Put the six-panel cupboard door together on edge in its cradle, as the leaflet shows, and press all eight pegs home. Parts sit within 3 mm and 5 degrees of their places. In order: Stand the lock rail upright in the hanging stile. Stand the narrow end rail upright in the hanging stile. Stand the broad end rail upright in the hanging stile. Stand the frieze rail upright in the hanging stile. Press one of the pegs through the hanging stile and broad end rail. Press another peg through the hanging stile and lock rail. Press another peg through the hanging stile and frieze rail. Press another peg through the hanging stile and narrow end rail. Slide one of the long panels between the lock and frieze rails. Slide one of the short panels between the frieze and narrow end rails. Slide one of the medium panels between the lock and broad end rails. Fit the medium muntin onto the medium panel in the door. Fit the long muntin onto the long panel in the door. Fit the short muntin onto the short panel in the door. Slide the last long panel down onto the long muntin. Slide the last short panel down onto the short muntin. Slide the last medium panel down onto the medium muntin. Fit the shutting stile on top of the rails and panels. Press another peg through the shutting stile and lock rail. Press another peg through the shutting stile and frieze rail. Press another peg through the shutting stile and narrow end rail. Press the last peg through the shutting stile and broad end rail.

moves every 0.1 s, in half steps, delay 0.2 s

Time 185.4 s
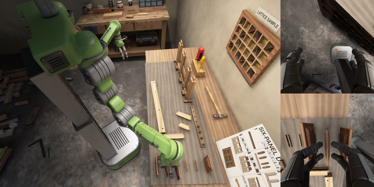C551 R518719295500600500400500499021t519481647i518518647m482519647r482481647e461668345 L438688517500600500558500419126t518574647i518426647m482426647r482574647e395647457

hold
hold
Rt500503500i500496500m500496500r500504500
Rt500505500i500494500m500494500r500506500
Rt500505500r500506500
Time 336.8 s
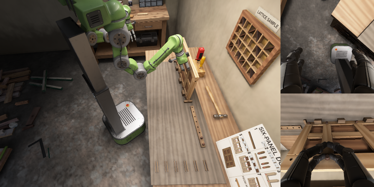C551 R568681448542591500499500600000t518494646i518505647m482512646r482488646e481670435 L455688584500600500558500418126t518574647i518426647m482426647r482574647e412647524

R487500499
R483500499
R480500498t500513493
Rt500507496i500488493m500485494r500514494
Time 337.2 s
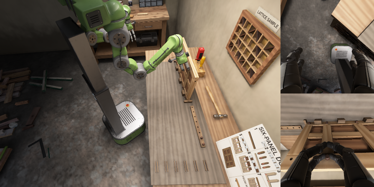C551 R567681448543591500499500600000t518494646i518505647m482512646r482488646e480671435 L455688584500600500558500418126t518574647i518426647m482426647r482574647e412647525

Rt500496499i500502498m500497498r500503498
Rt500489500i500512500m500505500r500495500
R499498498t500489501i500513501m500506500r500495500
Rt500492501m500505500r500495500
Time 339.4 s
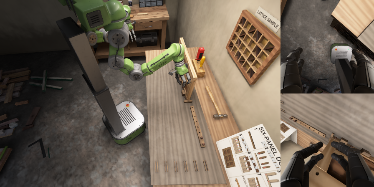C551 R560689419528592474461536585020t518482647i518518647m482519647r482481646e475669431 L455688584500600500558500418126t518574647i518426647m482426647r482574647e412647525

R520540386458456527500
R523540386460456527500
R526542387460456527500
R528544390461456524500
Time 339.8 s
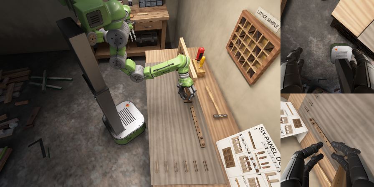C551 R564699390520584450426546549020t518482647i518518647m482519647r482482646e478670428 L455688584500600500558500418126t518574647i518426647m482426647r482574647e412647524

R531544391460456523500
R532544390457456522500
R533544394456456523500
R533546399456456523500
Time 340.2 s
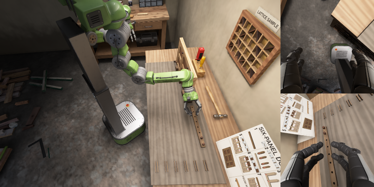C551 R570709365522572435407537509020t518482647i518518647m482519647r482482646e482671424 L455688584500600500558500418126t518574647i518426647m482426647r482574647e412647524

R532544412454460521500
R527542426456464520500
R520534452467472516500
R510522475479482508500
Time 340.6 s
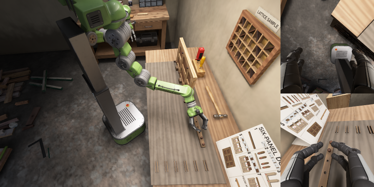C551 R578719342533554422406515471020t518482647i518518647m482519647r482482646e487672419 L455688584500600500558500418126t518574647i518426647m482426647r482574647e412647524

R503510489489490502500
hold
hold
hold
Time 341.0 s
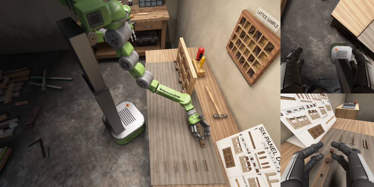C551 R581724335539543419410500456020t518482647i518518647m482519647r482482646e490671416 L455688584500600500558500418126t518574647i518426647m482426647r482574647e412647524

R499512503
R499524503498500501500
R498526501
R498520501
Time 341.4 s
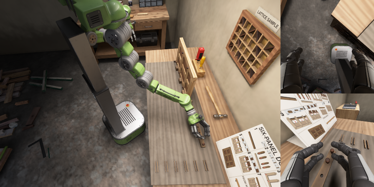C551 R581725335540543419410500455020t518482647i518518647m482519647r482482646e490671416 L455688584500600500558500418126t518574647i518426647m482426647r482574647e412647524

R498512501
R497504502
hold
Rt500503500i500497500m500497500r500502500
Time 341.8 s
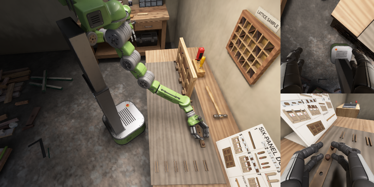C551 R581730335540542419410499456020t518482647i518518647m482519647r482482646e492671415 L455688584500600500558500418126t518574647i518426647m482426647r482574647e412647524

Rt500505500i500494500m500495500r500504500
Rt500505500r500505500
Rt500505500i500494500m500495500r500505500
Rt500505500i500494500m500495500r500505500
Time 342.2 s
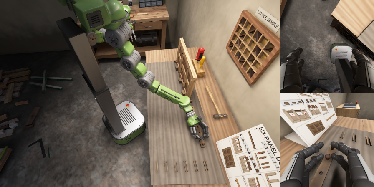C551 R581730336540542419410499456017t518483647i518517647m482518647r482482646e492671415 L455688584500600500558500418126t518574647i518426647m482426647r482574647e412647524

Rt500505500i500494500m500499500r500499500
Rt500505500i500494500r500499500
Rt500505500m500500499r500500499
Rt500503498i500495497m500492497r500508497
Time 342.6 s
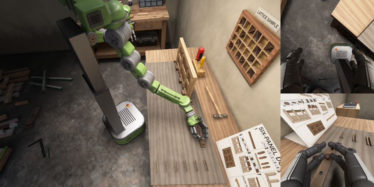C551 R581730335540542419410499455002t518491647i518509647m482514647r482486647e492671415 L455688584500600500558500418126t518574647i518426647m482426647r482574647e412647524

Rt500507496i500488494m500485495r500515495
Rt500511493i500482489m500479491r500521491
Ri500482490m500479491r500521491
Rt500511494m500479490
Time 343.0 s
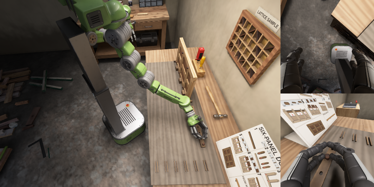C551 R581730335540542419410499456000t518494646i518506646m482513646r482486646e492671415 L455688584500600500558500418126t518574647i518426647m482426647r482574647e412647524

R497496499
R497492499
R498484501501500497500
R496474505504504495500
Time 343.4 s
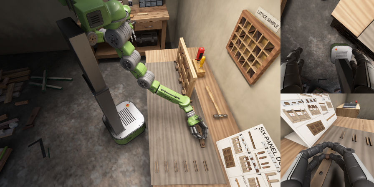C551 R581730335540542419410499455000t518494645i518505646m482512646r482487646e492671415 L455688584500600500558500418126t518574647i518426647m482426647r482574647e412647524

R493466511512512493500
R490460525522522486500
R486460542532532480500
R482458561539538476500
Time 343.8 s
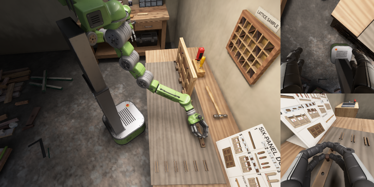C551 R581726336539543419409503458000t518494645i518505646m482512646r482487646e490671416 L455688584500600500558500418126t518574647i518426647m482426647r482574647e412647524

R477456573543542475500
R473456585545544474500
R471454589545544474500
R469452593545544474500
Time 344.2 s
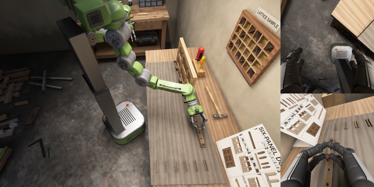C551 R577717349527561425405528489000t518494645i518505646m482512646r482487646e488671420 L455688584500600500558500418126t518574647i518426647m482426647r482574647e412647524

R467450594545544474500
R464450593545544474500
R464448593546544476500
R464448593546546476500
